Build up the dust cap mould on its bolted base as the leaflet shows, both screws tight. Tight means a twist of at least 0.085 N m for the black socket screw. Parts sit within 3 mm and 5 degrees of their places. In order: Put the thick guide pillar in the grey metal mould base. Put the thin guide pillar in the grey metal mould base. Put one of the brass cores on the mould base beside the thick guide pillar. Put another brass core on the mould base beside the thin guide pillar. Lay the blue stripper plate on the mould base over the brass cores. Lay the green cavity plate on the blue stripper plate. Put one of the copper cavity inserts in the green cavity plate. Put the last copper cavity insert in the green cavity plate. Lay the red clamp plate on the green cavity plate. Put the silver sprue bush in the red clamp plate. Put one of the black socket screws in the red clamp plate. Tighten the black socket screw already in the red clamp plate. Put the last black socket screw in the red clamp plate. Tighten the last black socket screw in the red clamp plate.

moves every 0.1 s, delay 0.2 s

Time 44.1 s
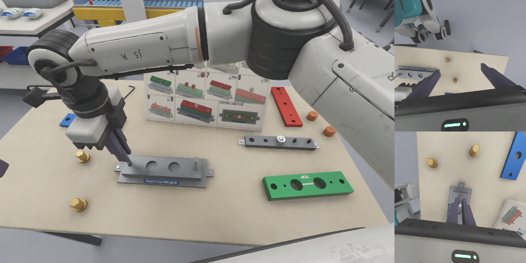C551 R448598309500600500505500600010e523521306 L402562277500600500402500481128e363520218

R500506500
R500505500
R500504500
R500504500
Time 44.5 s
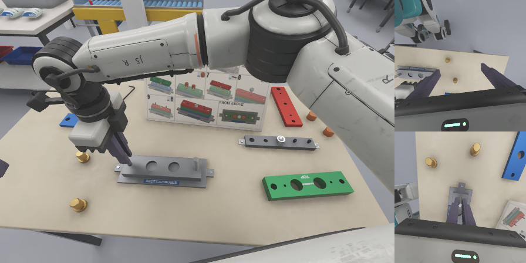C551 R448601309500600500505500600010e522522307 L402562277500600500402500481128e363520218

R500505500
R500505500
R500504500
hold
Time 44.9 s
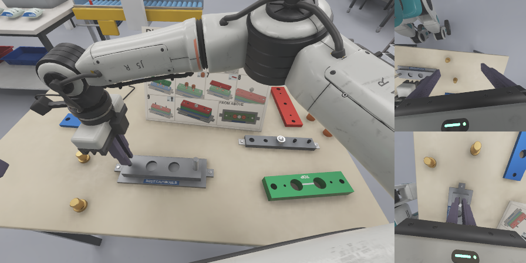C551 R448603309500600500505500600010e522523307 L402562277500600500402500481128e363520218

hold
R500501500500500500514
hold
hold
R500500500
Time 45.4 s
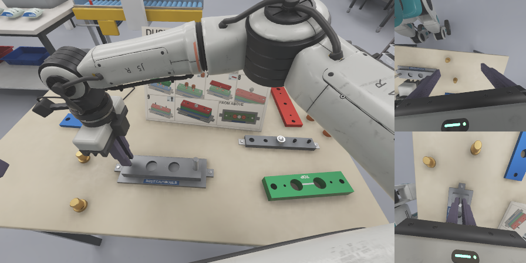C551 R448603309500600500505500600014e522524307 L402562277500600500402500481128e363520219

R500498500500500500540 L500501500500501500460
R500490500500500500540 L503506501500505500460
R501481500500500501532 L507512502500511500460
R507474500500502501500 L512522503500520500500
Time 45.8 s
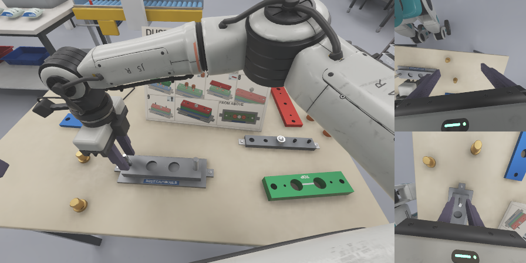C551 R448603309501600500505500600057e522523307 L402563277500600500401500483128e363520219

R516472499500507500500 L516530504500527500460
R527481497500517499500 L519535504500532500466
R539492496499527499500 L520538505501534500500
R546498495499532500500 L521539506501534500500
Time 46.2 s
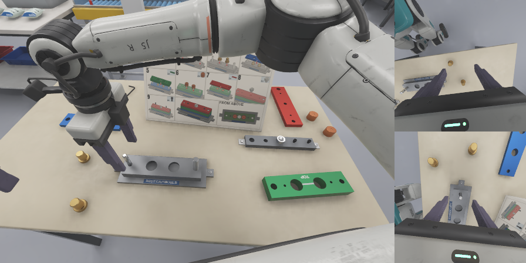C551 R453592309499600501514500599078e530515309 L408574279500600500401500517088e363522222

R549500495500535500500e545484505 L521538506500534500500e502498518
R550500494500536499500 L519535505500532500500
R550500494499536499500 L516531504501528499500
R549501494499536500500 L511526502501517499500
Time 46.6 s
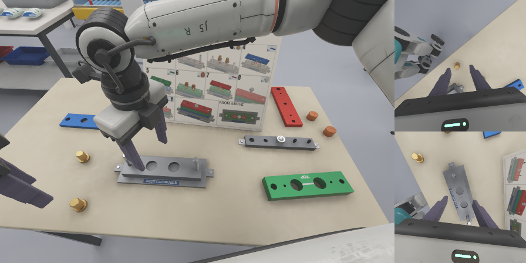C551 R471591307499600501554500584078e545511311 L416589281499600499420500560054e363522228

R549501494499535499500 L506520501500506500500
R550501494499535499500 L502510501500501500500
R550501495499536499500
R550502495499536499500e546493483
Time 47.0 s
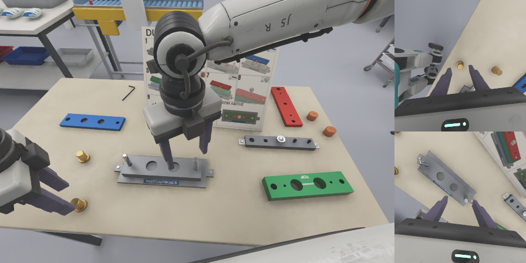C551 R496591304499600500593500537078e572505309 L422602282500600499440500580054e365524235

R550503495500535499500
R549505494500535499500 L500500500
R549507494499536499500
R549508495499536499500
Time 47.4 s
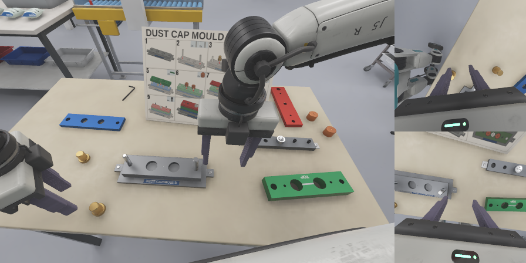C551 R518592302499600501598501482078e594504300 L421602283500600500439500580054e365524235

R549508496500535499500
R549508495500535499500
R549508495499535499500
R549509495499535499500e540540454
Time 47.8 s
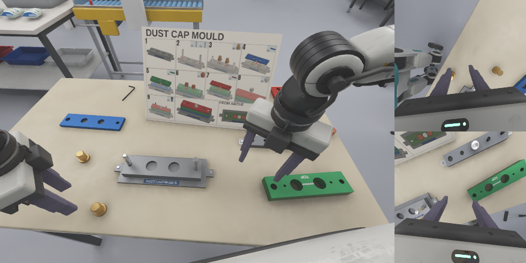C551 R540595300499600500574501433078e615513285 L421602283500600500439500580054e365524235

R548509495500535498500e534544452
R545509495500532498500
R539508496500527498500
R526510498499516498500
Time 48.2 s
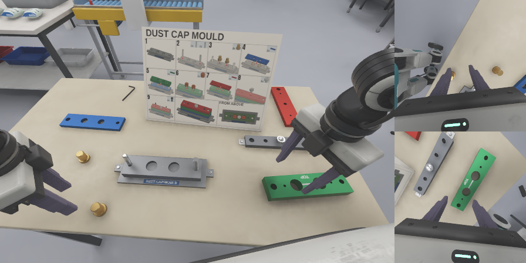C551 R561599298498600500529501404078e631531263 L421602283500600500439500580054e364524235

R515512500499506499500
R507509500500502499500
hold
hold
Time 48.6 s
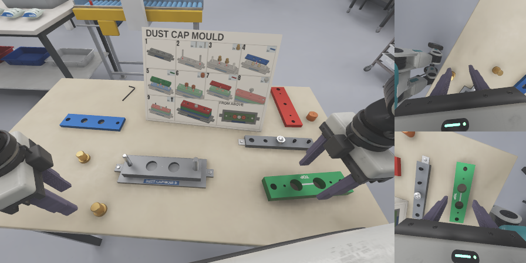C551 R571604297499600500509500400078e633536255 L421602283500600500439500580054e365524235

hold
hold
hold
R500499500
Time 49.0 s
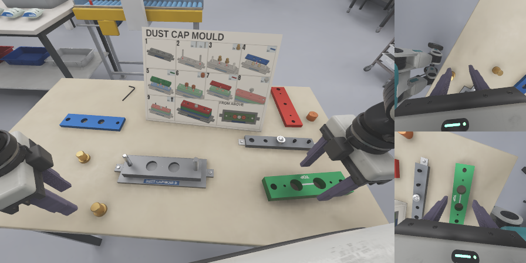C551 R571604297500600500509500400078e633536255 L421602283500600500439500580054e365524235

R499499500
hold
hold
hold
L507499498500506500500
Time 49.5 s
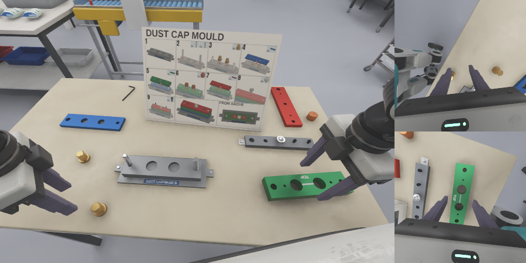C551 R570604297500600500509500400078e633536255 L421602283500600500439500580054e365524235

L515497497500512500500
L524495495500519500500
L529494494500523500500
L524501495500517500500
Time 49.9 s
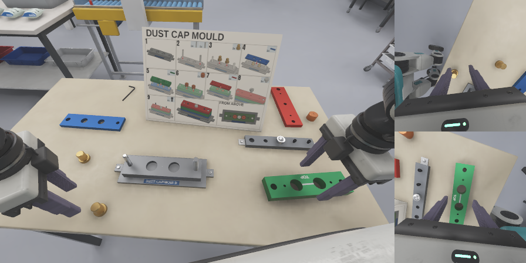C551 R570604297500600500509500400078e633536255 L426601282500600500450500587054e365523237

L514507498500509499500
R500500500 L506506499
hold
hold
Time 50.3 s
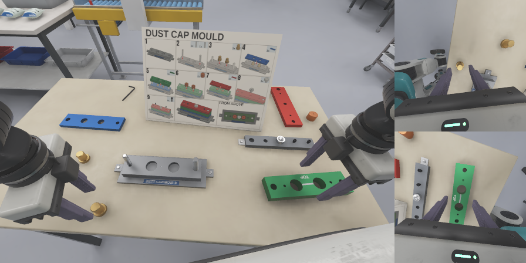C551 R570604297500600500509500400078e633536255 L435602280500600500471500596054e369521246

hold
L500510500e501501502
L500521500e502505505
L500523500
L500520500
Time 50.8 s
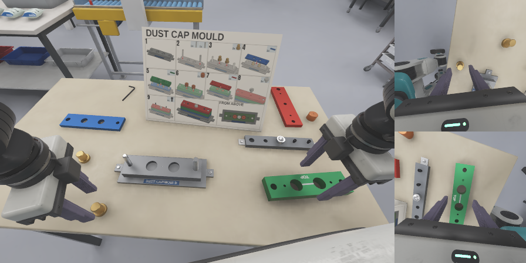C551 R571604297500600500509500400078e633536255 L435605280500600500470500596054e369522248

L500512499
hold
L500501500
L500500500500500500460
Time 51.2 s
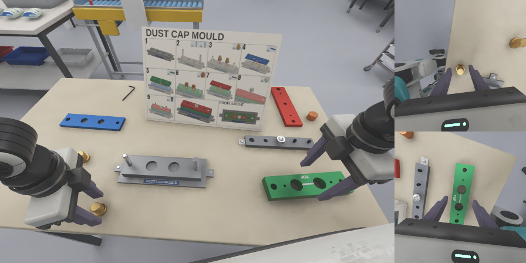C551 R571604297500600500509500400078e633536255 L435612280500600500470500596054e369525249

L500500500500500500460
L500500500500500500460
L500500500500500500460
L500500500500500500478
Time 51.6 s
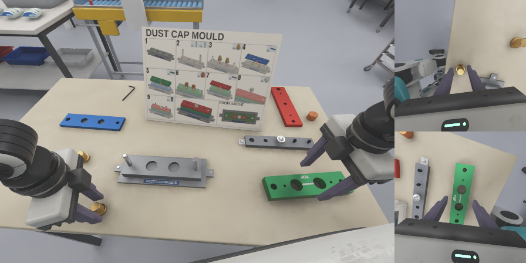C551 R571604297500600500509500400078e633536255 L435612280500600500470500595022e369525249

hold
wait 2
L501491501
L504483503
L513481508500503500500
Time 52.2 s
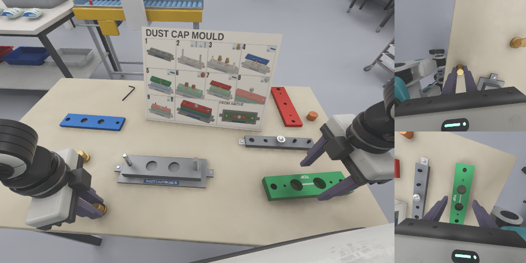C551 R571604297500600500509500400078e633536255 L435611280500600500470500595021e369524248

L523481514500506501500
L533482520500508500500e527484536
L541485524500509500500e534485541
L544490526500510500500e538490541
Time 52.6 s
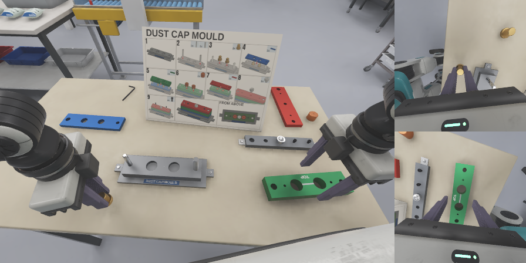C551 R571604297500600500509500400078e633536255 L445602286500600500478500598021e377519259

L545494527500510499500e538495536
L546497527501510499500e541499533
L545499526501510499500e541502529
L540500524501509499500e537503523
